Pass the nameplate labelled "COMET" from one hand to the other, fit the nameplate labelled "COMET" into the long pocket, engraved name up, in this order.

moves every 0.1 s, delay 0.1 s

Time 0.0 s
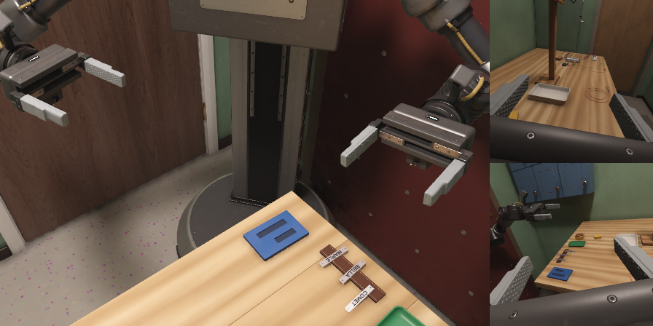C544 R447601382587507451451495413110e367625469 L545606347431507428429513569110e636636428

hold
L501508499503500497500
L502520498508500493460
L504531497513501489460
L505536496516501488460
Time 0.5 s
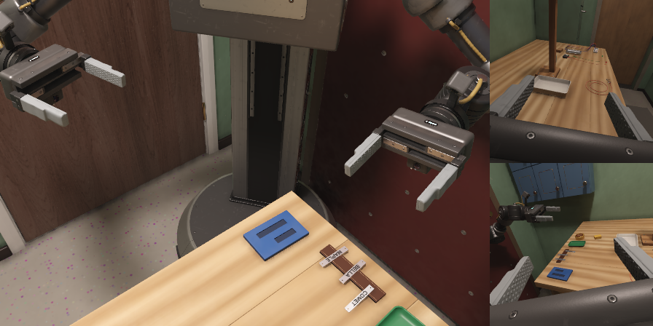C544 R447601382587507451451495413110e367625469 L546611347431516429430513570089e638634427

L506538496516501487462
L507539497516500486500
L507539497517500486500
L508538497517501486500
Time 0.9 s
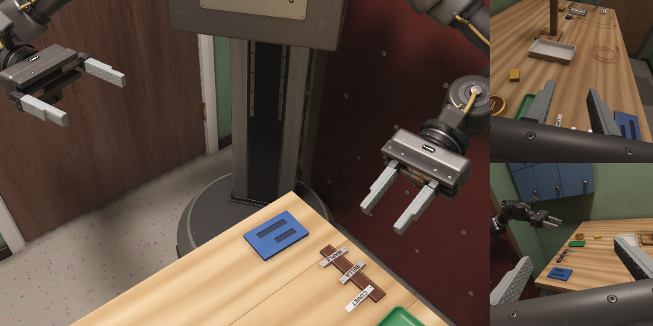C544 R447601382587507451451495413110e367625469 L548626346436543436433509573043e642623419

L507538498517501486500
L508538499516501486500
L506536499516501487500
L506533499515501487500e485489474
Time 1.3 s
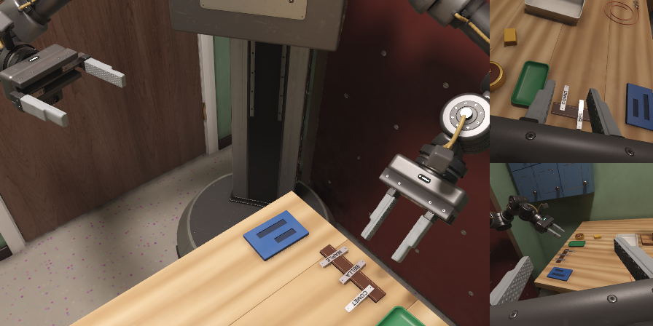C544 R447601382587507451451495413110e367625469 L551640345444564448434505575043e639617409

L505527498512500489500e488487478
L505521499509500492500e491489484
L503513500506500495500e493494489
L502506501
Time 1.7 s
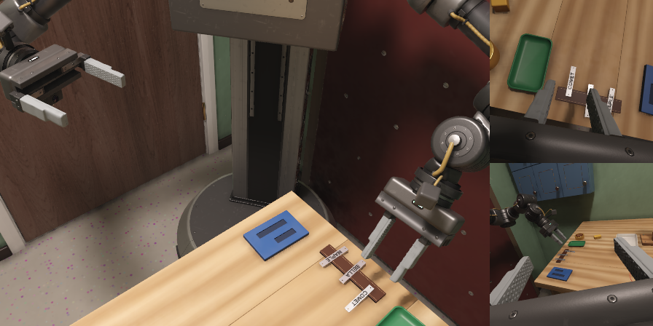C544 R447601382587507451451495413110e367625469 L553652344455580461435500576043e634613401

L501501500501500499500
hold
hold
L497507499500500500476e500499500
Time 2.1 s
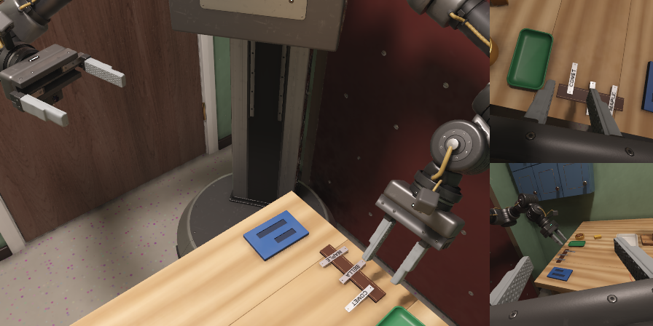C544 R447601382587507451451495413110e367625469 L553653344456582463435500576043e633613400

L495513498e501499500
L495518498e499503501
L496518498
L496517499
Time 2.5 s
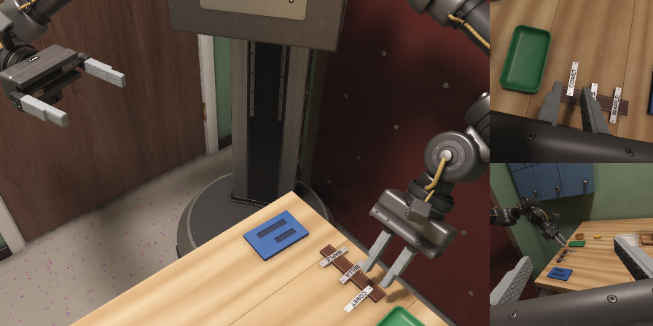C544 R447601382587507451451495413110e367625469 L552658343456582463435500576020e633613399

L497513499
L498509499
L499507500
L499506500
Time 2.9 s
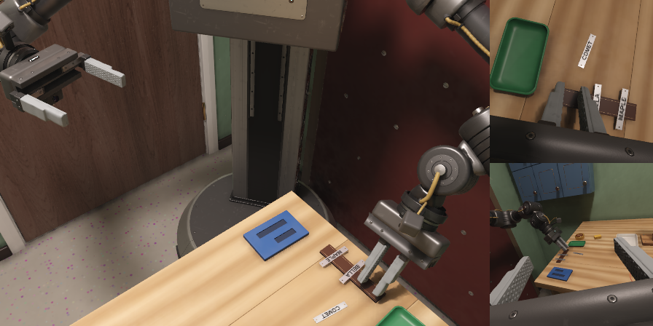C544 R447601382587507451451495413110e367625469 L551663343456582463435500576019e632616400

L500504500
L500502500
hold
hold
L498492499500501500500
